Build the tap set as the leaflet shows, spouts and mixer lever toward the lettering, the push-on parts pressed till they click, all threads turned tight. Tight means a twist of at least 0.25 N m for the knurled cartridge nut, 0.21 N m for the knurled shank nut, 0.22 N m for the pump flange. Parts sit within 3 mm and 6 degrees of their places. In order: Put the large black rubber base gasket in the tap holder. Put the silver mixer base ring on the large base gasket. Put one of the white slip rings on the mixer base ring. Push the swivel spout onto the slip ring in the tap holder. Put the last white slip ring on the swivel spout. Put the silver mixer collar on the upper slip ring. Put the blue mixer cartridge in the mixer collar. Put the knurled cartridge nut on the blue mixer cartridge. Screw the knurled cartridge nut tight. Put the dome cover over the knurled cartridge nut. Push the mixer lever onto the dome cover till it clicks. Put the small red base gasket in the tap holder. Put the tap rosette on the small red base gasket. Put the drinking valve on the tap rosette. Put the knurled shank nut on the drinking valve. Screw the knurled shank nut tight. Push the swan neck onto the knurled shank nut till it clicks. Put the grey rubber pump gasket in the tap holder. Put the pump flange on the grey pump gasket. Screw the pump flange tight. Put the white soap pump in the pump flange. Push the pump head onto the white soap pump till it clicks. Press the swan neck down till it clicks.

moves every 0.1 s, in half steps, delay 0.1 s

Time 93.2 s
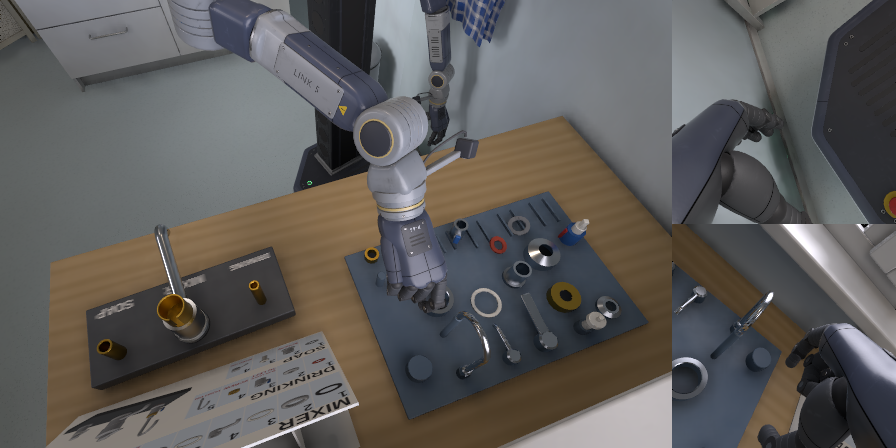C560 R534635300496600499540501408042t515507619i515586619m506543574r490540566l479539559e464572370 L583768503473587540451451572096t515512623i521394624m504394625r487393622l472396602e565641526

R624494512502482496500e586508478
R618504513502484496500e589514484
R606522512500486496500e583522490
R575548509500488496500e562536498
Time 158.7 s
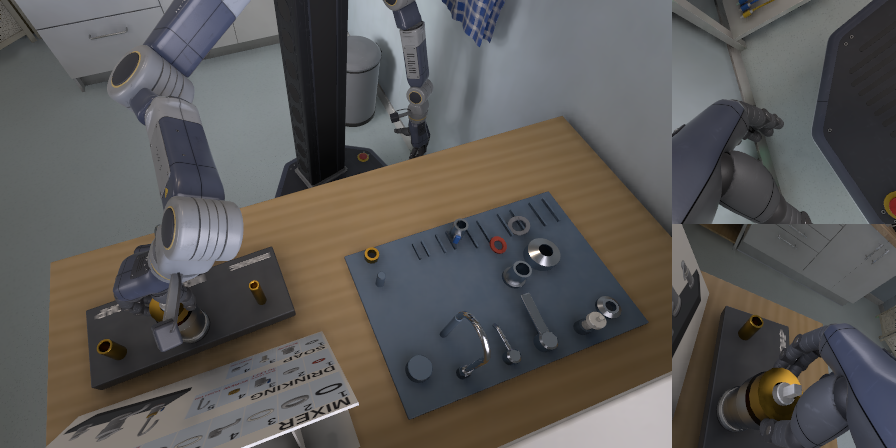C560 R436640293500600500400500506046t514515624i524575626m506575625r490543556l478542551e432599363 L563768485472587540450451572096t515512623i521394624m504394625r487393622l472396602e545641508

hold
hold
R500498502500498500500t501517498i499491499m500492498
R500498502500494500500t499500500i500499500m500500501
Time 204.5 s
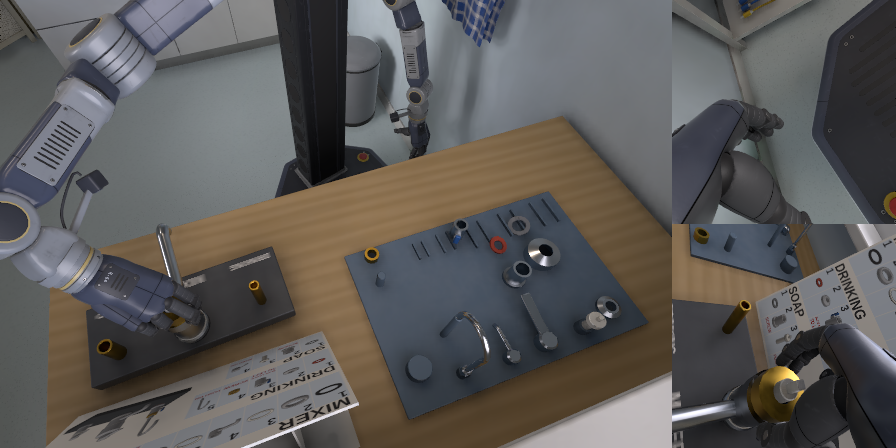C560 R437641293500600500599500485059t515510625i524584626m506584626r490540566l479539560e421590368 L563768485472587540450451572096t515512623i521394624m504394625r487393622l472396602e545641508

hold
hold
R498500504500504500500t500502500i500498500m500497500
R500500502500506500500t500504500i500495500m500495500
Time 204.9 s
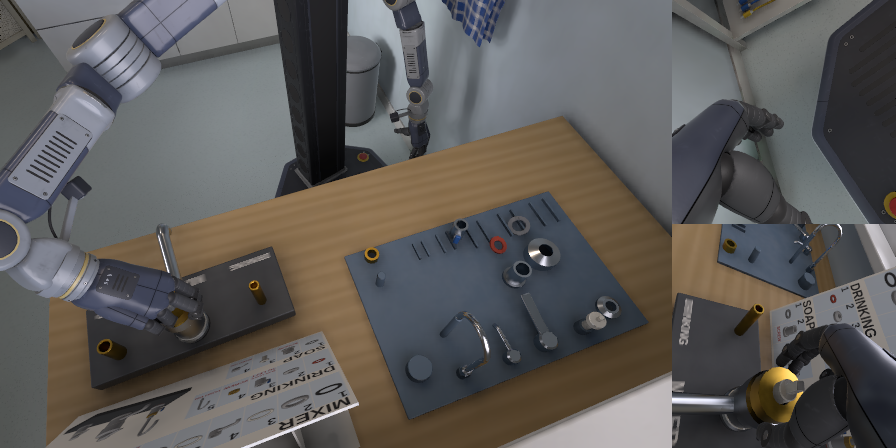C560 R437641293500600500599500487059t515510625i524584626m506584626r490540566l479539560e421590368 L563768485472587540450451572096t515512623i521394624m504394625r487393622l472396602e545641508

R500498502500514500500t500504500m500495500
R500496502500528500500t500504500i500496500e473508531
R500498504500556500500t500506499i499497500m500497499r500500499l500500499
R500498504500582500500t501514498i499494499m500494498r500500497l501500497
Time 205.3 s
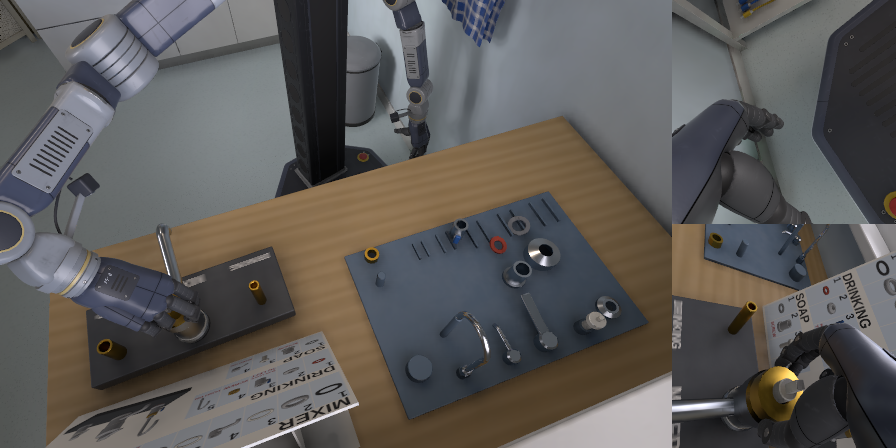C560 R437641293500600500595500470051t515513625i524579626m506579626r490540566l479539560e415593376 L563768485472587540450451572096t515512623i521394624m504394625r487393622l472396602e545641508

R500498504500592500500t502518497i499492499m500491498
R500498502498594500500t502511499i499495499m500494499r500500497l501501497
R502498502498592500500t502509499i499494499m500493499r500500497l501500497e487534551
R502496502500590500500t501505500i499496500m500495500l500500498e517562531
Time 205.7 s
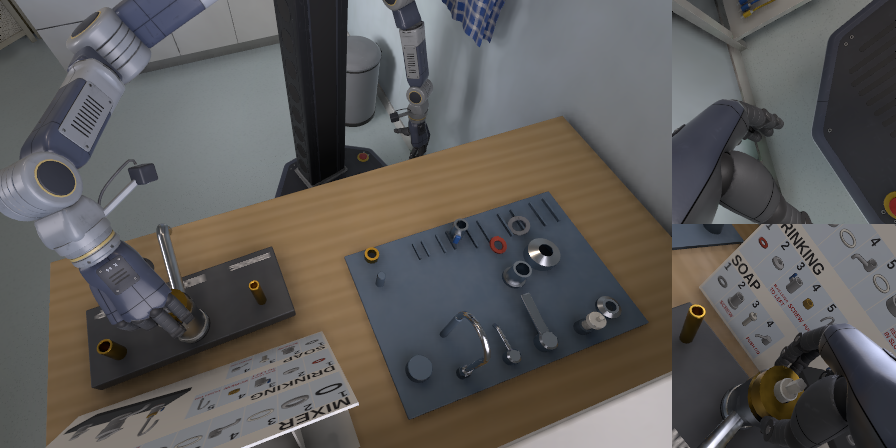C560 R437642293499600500546501411048t514516624i524578625m506579625r490540562l479539556e409601390 L563768485472587540450451572096t515512623i521394624m504394625r487393622l472396602e545641508

R502496502500594500500t502503500i500497500m500496500r500500497l500500498e541578510
R500498502500598500500t503503500r499501498l500501499
R498498502500598500500t504503500i499498500m500497499r499501499
R498498504500596502500t502502500r500501501l500500501
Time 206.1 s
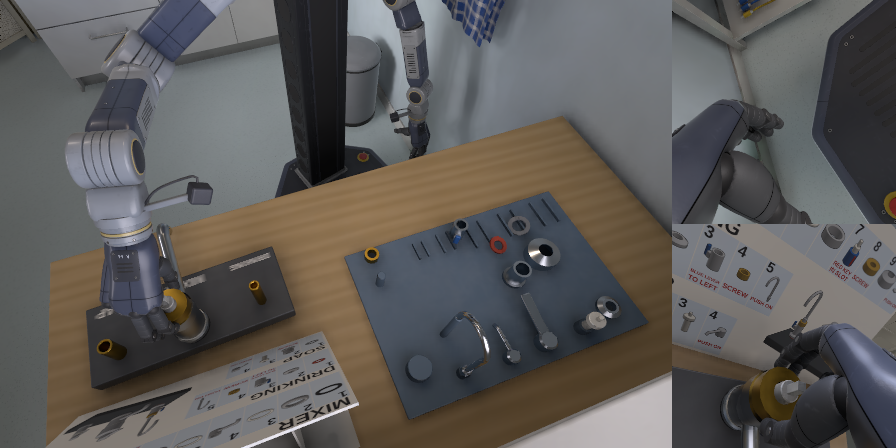C560 R437641293500600500485500401049t514515624i524578625m506579626r490541559l479540554e417613390 L563768485472587540450451572096t515512623i521394624m504394625r487393622l472396602e545641508

R498500504500598502500r500500502l500500502
R500500504502598500500r500500503e542490436
R502500504502598500500t501504500l500500502e541474428
R502500504502594502500t501505500r500500501l500500501
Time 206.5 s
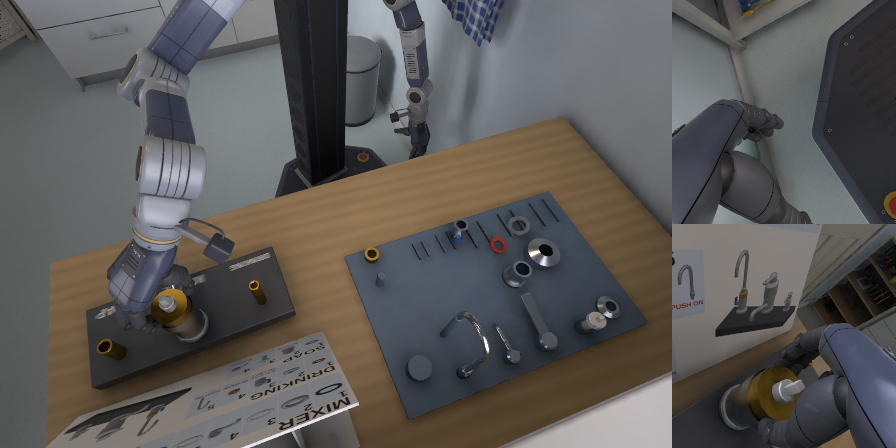C560 R437641293501600500423501437050t515514625i524578626m506578625r490541562l479540556e425611377 L563768485472587540450451572096t515512623i521394624m504394625r487393622l472396602e545641508

R502498504502564502500i500497500r500500499l501500500
Rl501500499
Rm500496499
R500498504500502500500t502503500m500497500
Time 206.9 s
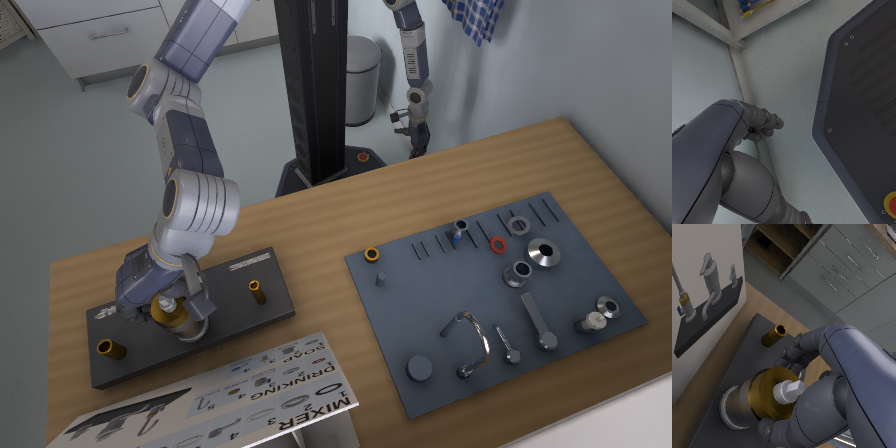C560 R437641293500600500405500470049t515515625i524578626m506579625r490541561l479540556e430609371 L563768485472587540450451572096t515512623i521394624m504394625r487393622l472396602e545641508

R500498504i500498500
Rt501502500r500500501
Ri499499500m500498500l500500501
R500498504500498500500t500501500i500499500m500499500
R500498504500496500500t500499500i500501500m500501500r500500499l500500499
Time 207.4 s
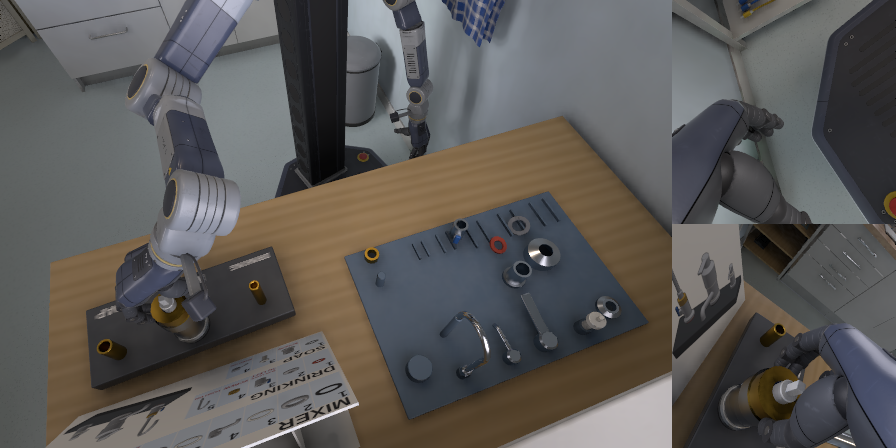C560 R437641293500600500405500470050t515514625i524578626m506579626r490541562l479540556e430609371 L563768485472587540450451572096t515512623i521394624m504394625r487393622l472396602e545641508

R502498504500488500500t500498500i500502500m500502500r500500499l500500499
R502498502500476500500t500497500i500503500m500503500
R500498502500450500500t500496500i500504500m500504500e465504533
R498498502500424498500
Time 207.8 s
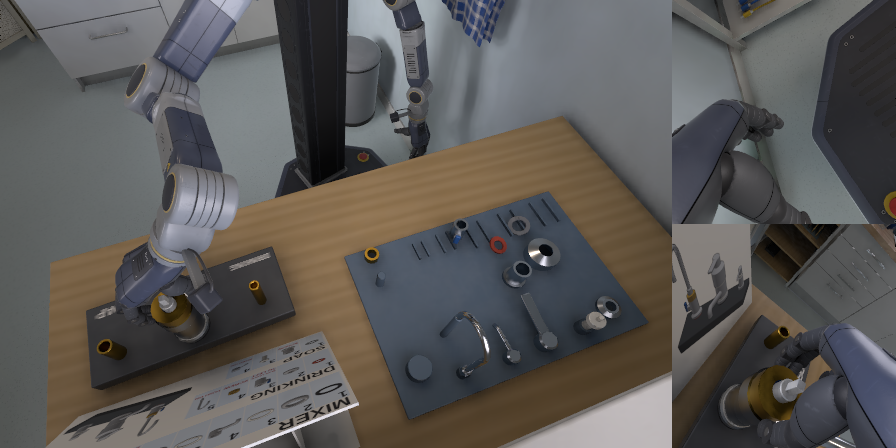C560 R437641293500600501410500456055t515512625i524581626m506581626r490541561l478540555e426610375 L563768485472587540450451572096t515512623i521394624m504394625r487393622l472396602e545641508

R498498504500410498500i500503500r500500502l500500502
R500498504500408500500i499501500l501499502e456506562
R502498502498408500500r500499503l501499503
R500496502498406498500r500500502l500500502
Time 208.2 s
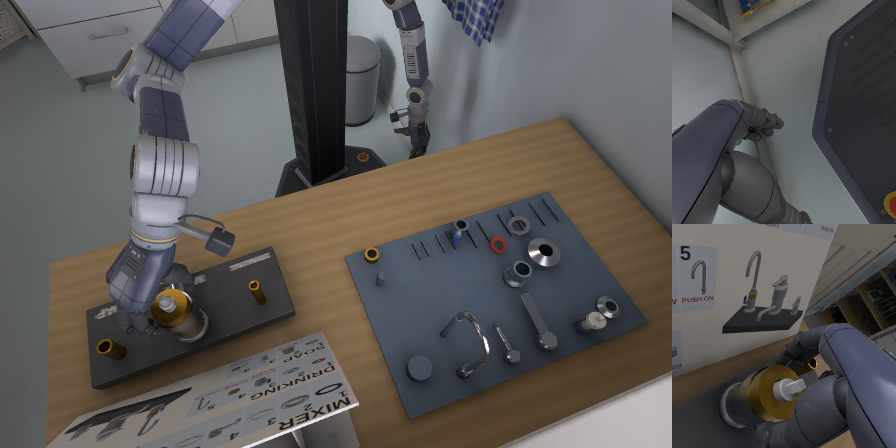C560 R437642294499600501458501409060t515509625i524584626m506584626r490541563l479539557e417612388 L563768485472587540450451572096t515512623i521394624m504394625r487393622l472396602e544641508

R500496502500406498500r500500502e473484529
R498496502500408498500l500500501
R498496502498408498500i500500499r500500501
R500496500498406498500
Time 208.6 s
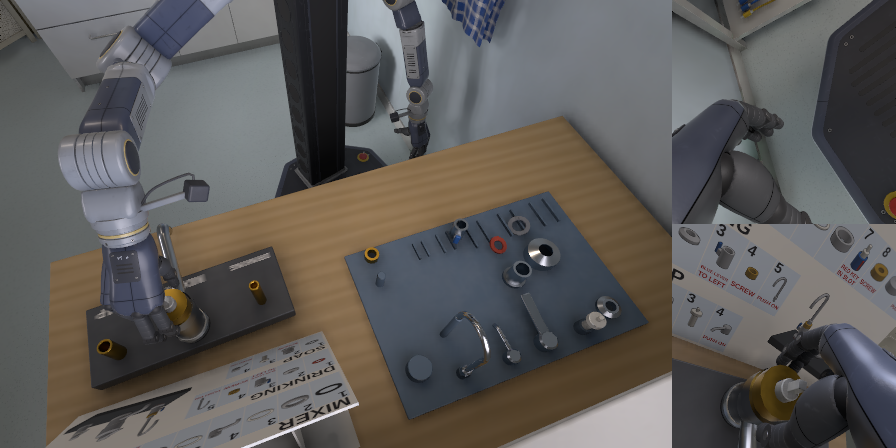C560 R437642294499600501527502404060t515509625i524584626m506584626r490540565l478539559e413608391 L563768485472587540450451572096t515512623i521394624m504394625r487393622l472396602e545641508

R502496500500406498500t500501500
R502498500500410498500
R502496502498440498500
R502496502498476500500
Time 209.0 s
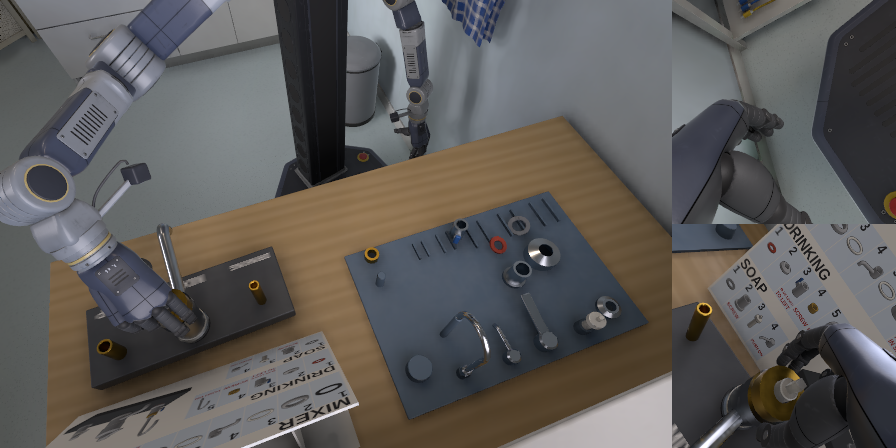C560 R437641293500600500583500444059t515510625i524584625m506584626r490540566l479539559e416602380 L563768485472587540450451572096t515512623i521394624m504394625r487393622l472396602e545641508

hold
hold
hold
hold
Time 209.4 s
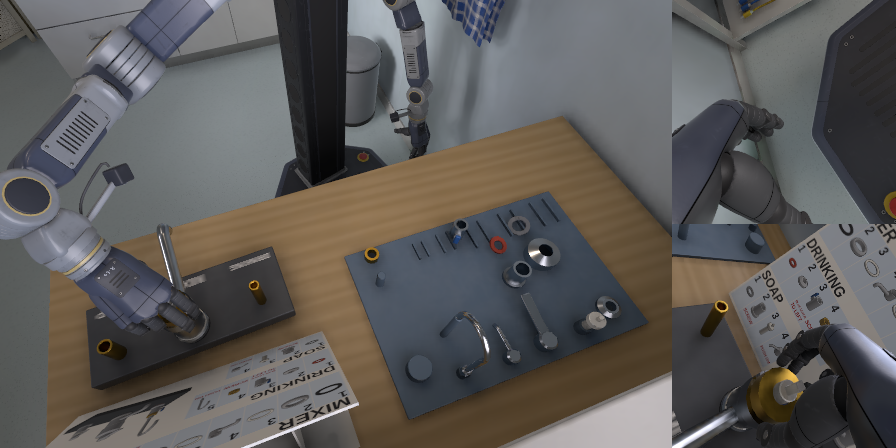C560 R437641293500600500584500446059t515510625i524584625m506584626r490540566l479539559e416602380 L563768485472587540450451572096t515512623i521394624m504394625r487393622l472396602e545641508

hold
R498500502
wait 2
Ri500497500m500497499
Rt500503499i500494500m500494499
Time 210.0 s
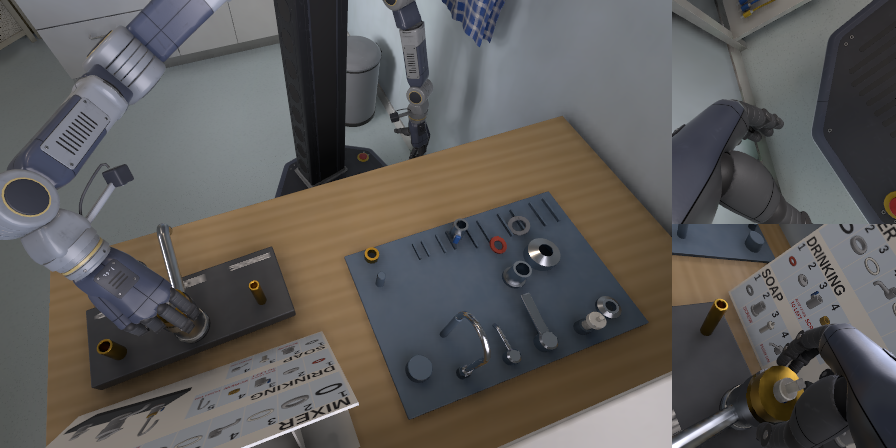C560 R437642293500600500584500446058t515510625i524583625m506583626r490540566l479539559e416602380 L563768485472587540450451572096t515512623i521394624m504394625r487393622l472396602e545641508

R502498502500502500500
Rt500504499i500495500m500495500
Rt500505500i500495500m500495500
Rt500501500i500500501m499500500
R498498504500502500500t501514499i499494500m500495499r500500499l500500499
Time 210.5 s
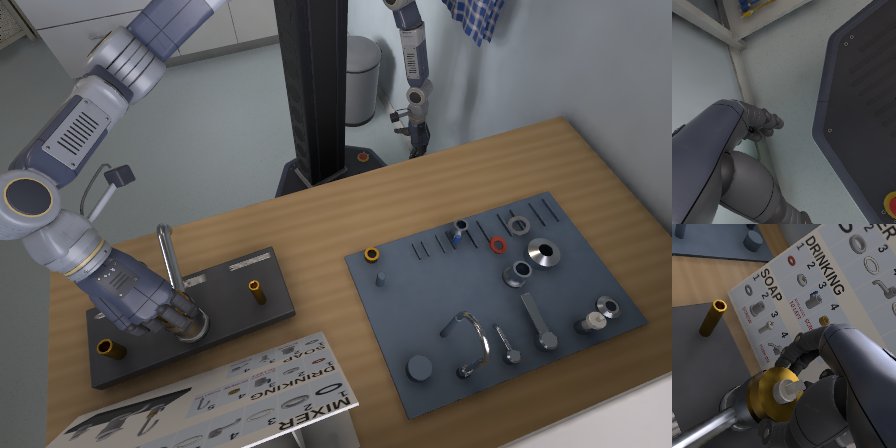C560 R437642293500600500584500445050t515513624i524578625m506577625r490540566l479539559e416602380 L563768485472587540450451572096t515512623i521394624m504394625r487393622l472396602e545641508

R498498504500504500500t502527495i499488498m500488497r500500497l501500497
R500498502500510500500t503535491i498482496m500483495e493500511
R500498502500520500500r500500497l501501497e490504519
R500498502498536500500t504536490i498480496m499481494r500500497l501500497
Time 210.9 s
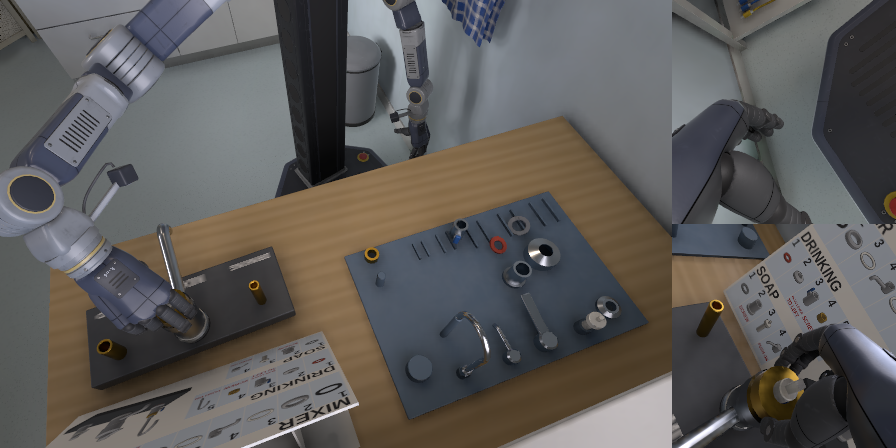C560 R437642293500600501579500438046t513516624i524577625m507577625r490540563l479539556e415602382 L563768485472587540450451572096t515512623i521394624m504394625r487393622l472396602e545641508

R500496502498546500500t506536490l500500498
R500496502500530500500r500500497l500500498
R500496502500510500500
Rt510536490i497482496r500501497l500501498
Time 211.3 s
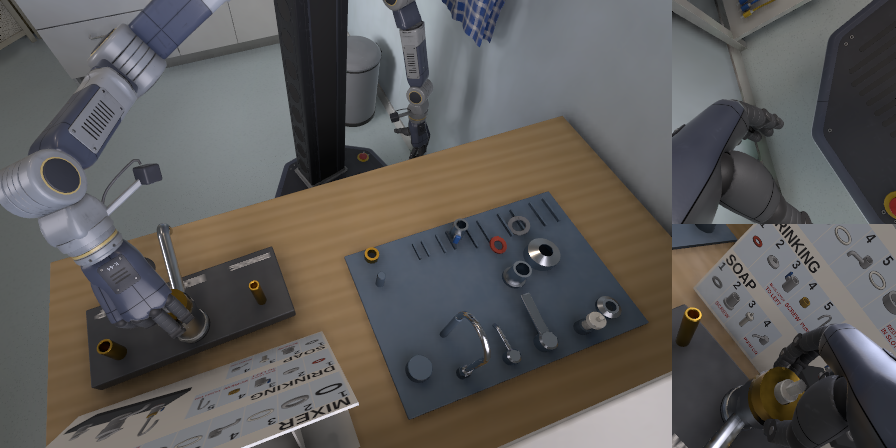C560 R437642293500600500564500423046t510516624i525576625m507577625r491540559l479540553e414605386 L563768485472587540450451572096t515512623i521394624m504394625r487393622l472396602e545641508

hold
R498498502498504500500t511536489r499501498l500501498
R498498502500520500500
R500498502500532500500
R500498502500524500500t511536489r500502499l500501499
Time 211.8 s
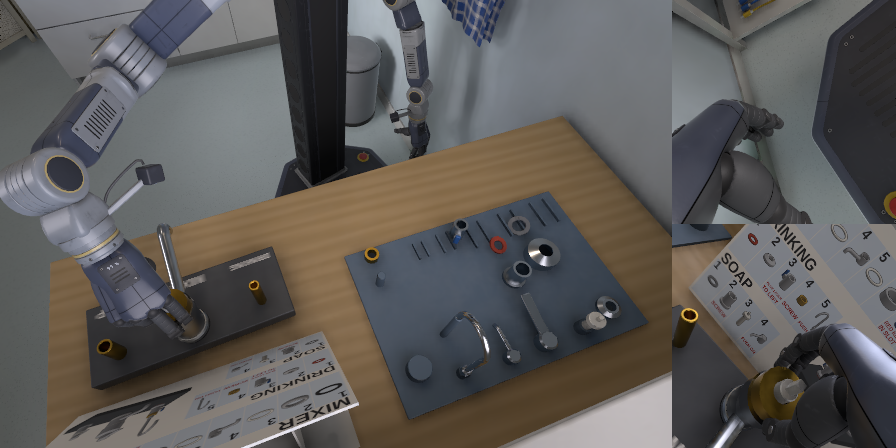C560 R437642293500600501557500418046t512516624i524576625m507577625r490541557l478541551e413607388 L563768485472587540450451572096t515512623i521394624m504394625r487393622l472396602e545641508

hold
hold
Rt510528494i498486497m499485496
Rt504510499i499495499m500495499
Rt500499500i500501500m500501500r500499500
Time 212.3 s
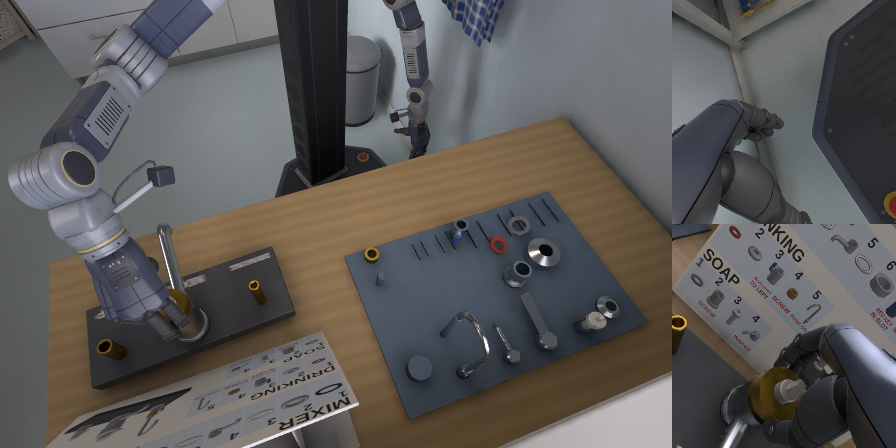C560 R437642293500600500552500415047t511516624i525576625m507577625r490543556l478542551e413607389 L563768485472587540450451572096t515512623i521394624m504394625r487393622l472396602e545641508

Rt500498500i500502500m500502500
Rt500497500i500503500m500503500
Rt501496500i500504500m500504500
Rt502489500i499511500m499511500r500498503l500499501
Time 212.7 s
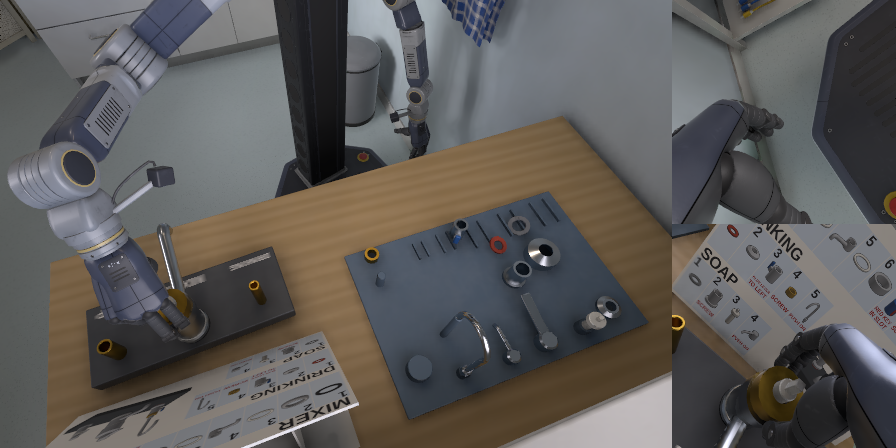C560 R437642293500600500551500414054t511512624i525580625m507581625r490542556l478542551e413607389 L563768485472587540450451572096t515512623i521394624m504394625r487393622l472396602e545641508

Rt503489500i499511500m499511500r500499506l500498505
Rt503492500m499507500r500499505l500499504
Rt502497500m500502500l501499506
Rt501500500r500500502
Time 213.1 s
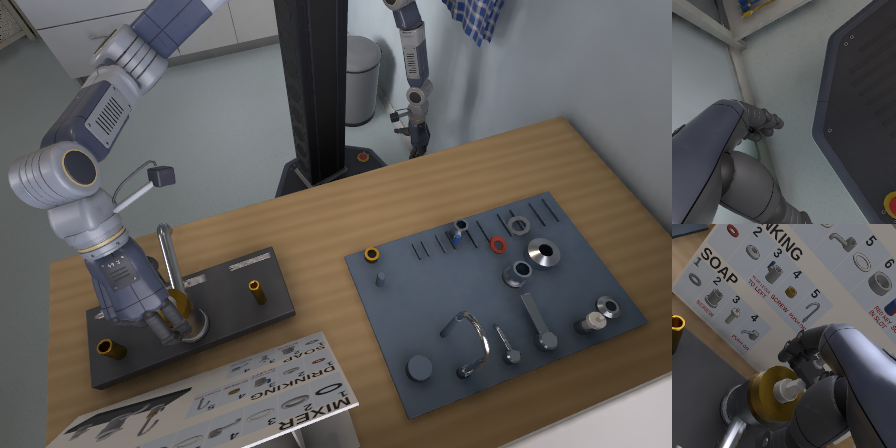C560 R437642293500600500551500414075t514501624i524591625m506591625r490540562l478540557e413607389 L563768485472587540450451572096t515512623i521394624m504394625r487393622l472396602e545641508

Rr500500502l501499504
Rt501501500r500500502l500500502
Rr500500502
R500492502r500500502
R500470502r500500502e490482499
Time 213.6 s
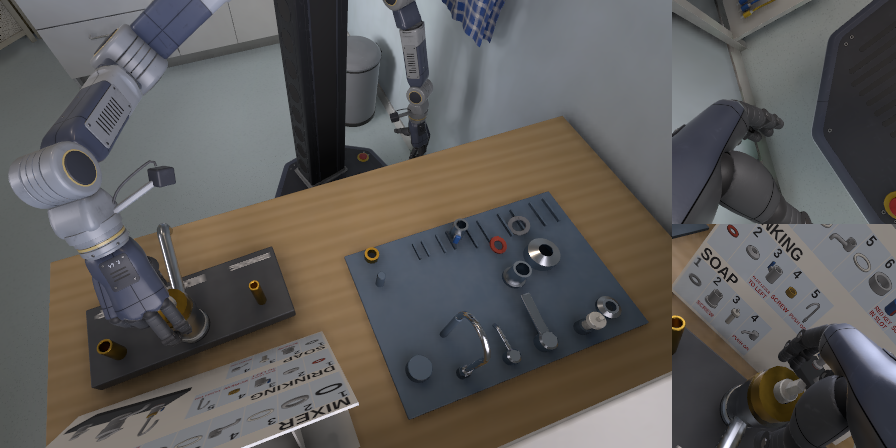C560 R437642293500600501551501414074t515502624i524591625m506591625r490540564l478539559e413607389 L563768485472587540450451572096t515512623i521394624m504394625r487393622l472396602e545641508

R500444502e485468493
R502424504
R513416505
R541430512500498500500
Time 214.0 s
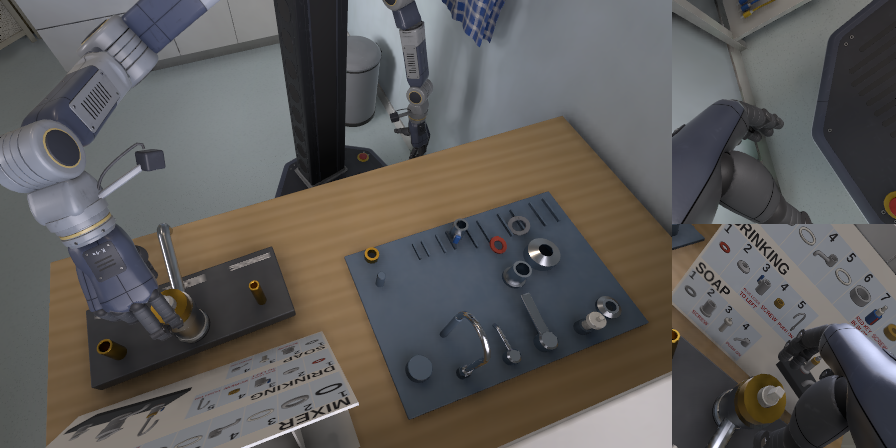C560 R437629293500600500551500414074t515502624i524591625m506591625r490540566l478539559e410599386 L563768485472587540450451572096t515512623i521394624m504394625r487393622l472396602e545641508

R572452517500496500500
R597484523500496500500e507500489
R611510526500494500500e513510489
R615522527500494500500e519518484
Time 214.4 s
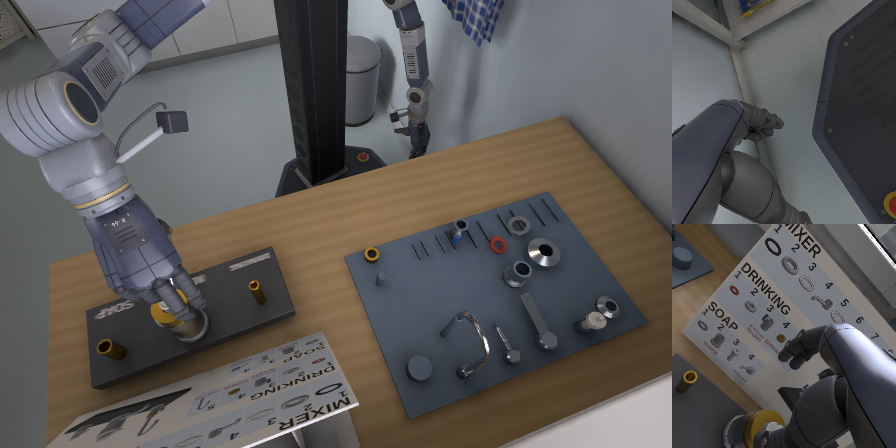C560 R454621297500600500553500415074t515502624i524591625m506591625r490540566l478539559e412599384 L563768485472587540450451572096t515512623i521394624m504394625r487393622l472396602e545641508

R617524529500494500500e524518478
R617524529500492498500e528516473
R617522529500492498500e533514469
R617522529500494500500e539512464
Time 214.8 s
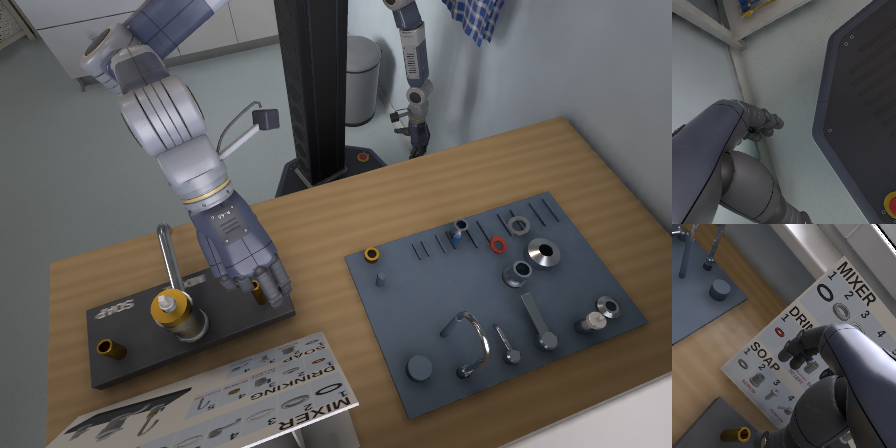C560 R480627302500600500558500418074t515502624i524591625m506591625r490540566l478539559e418602378 L563768485472587540450451572096t515512623i521394624m504394625r487393622l472396602e545641508

R617522527500494500500e544510460
R617524527500494500500e550510457
R615522529498494500500e558508456
R615522529498494500500e562506458
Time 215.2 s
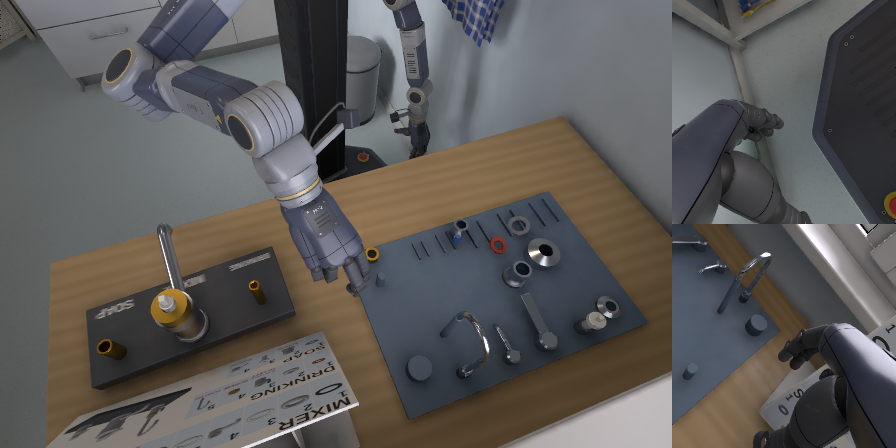C560 R507633308499600501561501421074t515502624i524591625m506591625r490540566l478539559e430604368 L563768485472587540450451572096t515512623i521394624m504394625r487393622l472396602e544641508

R615522529500492498500e568504459
R617522529500492498500e575504461
R615524527500494500500e581504464
R615524527500494500500e585500468
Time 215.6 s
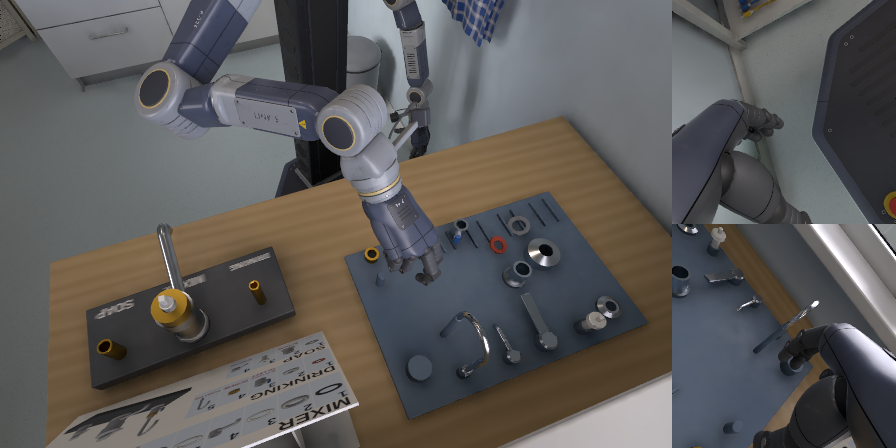C560 R533638314500600501566501425074t515502624i524591625m506591625r490540566l478539559e446605359 L563768485472587540450451572096t515512623i521394624m504394625r487393622l472396602e545641508

R615522529498494498500e588498474
R615522529498494498500e592496479
R615522527498494500500e597496487
R615522527498494498500e600494493
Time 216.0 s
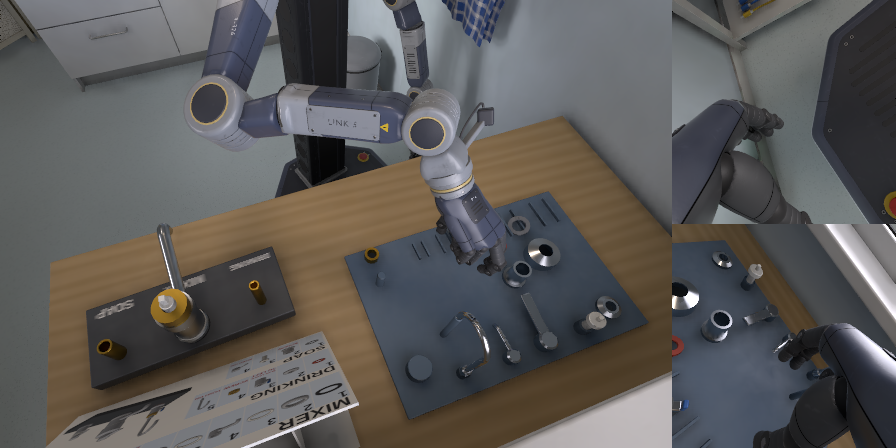C560 R559644319499600500569501428074t515502624i524591625m506591625r490540566l478539559e467604354 L563768485472587540450451572096t515512623i521394624m504394625r487393622l472396602e545641508

R615522527500494498500e600490501
R615522525500494498500e605488508
R613522526498494498500e606486518
R605532526498494498500e601492529
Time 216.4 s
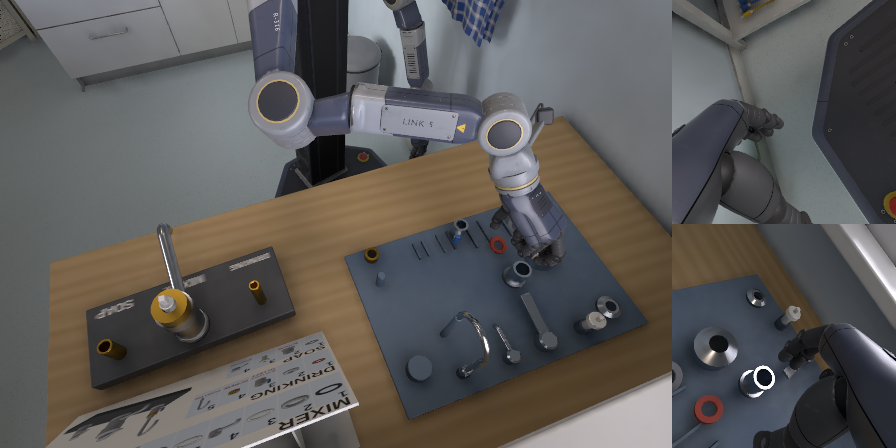C560 R585649325500600501573501431074t515502624i524591625m506591625r490540566l478539559e491601355 L563769485472587540450451572096t515512623i521394624m504394625r487393622l472396602e545641508

R590540522498494498500e592496536
R555548513e561504530
R522546504
R502528500500500498500
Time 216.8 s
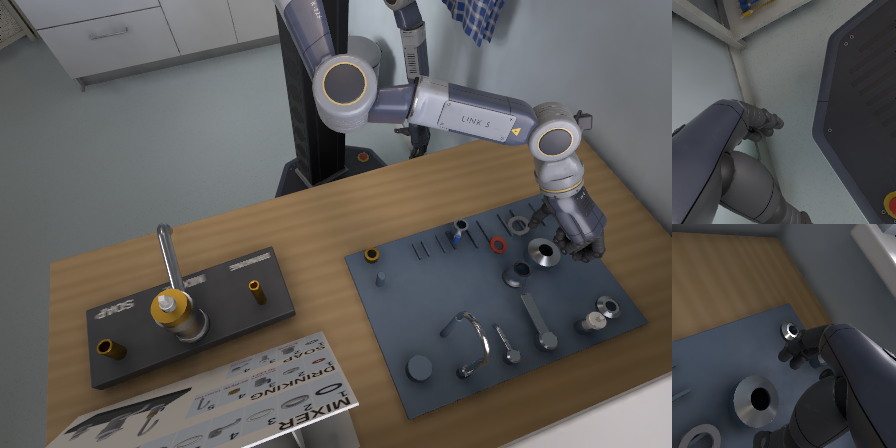C560 R602659329499600500575500434074t515502624i524591625m506591625r490540566l478539559e505601362 L564769485472587540450451572096t515512623i521394624m504394625r487393622l472396602e545641508

hold
R496498498
hold
R498500500
